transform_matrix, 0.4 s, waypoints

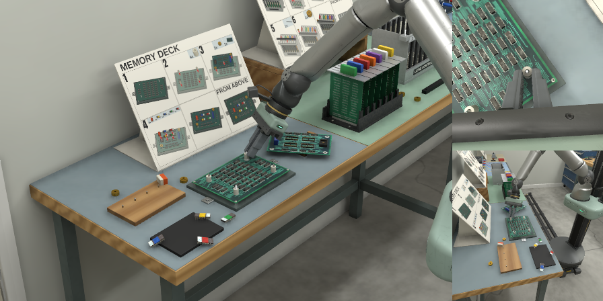R 644 -78 40, 42 36 -83, 66 -75 0, 11. Base. Camera -7 1537 1004, 36 -80 -48, -92 -40 -2
matrix: 0.628 0.656 0.419 0.644 0.549 -0.755 0.359 -0.078 0.551 0.005 -0.834 0.040; gripper: 0.011
base: 0.000 0.000 0.000

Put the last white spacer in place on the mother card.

matrix: 0.629 0.655 0.419 0.644 0.548 -0.756 0.358 -0.078 0.551 0.005 -0.834 0.036; gripper: 0.000
